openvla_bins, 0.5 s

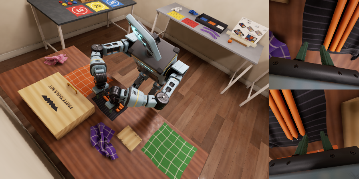R -267 50 1129, -19 62 76, -70 46 -55, 36. L -163 149 1074, -19 61 77, 70 -47 54, 36. Base. Camera 1005, 19 -62 -76

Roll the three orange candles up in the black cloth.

116 148 140 128 128 128 84 116 149 140 128 128 128 84 128 128 128
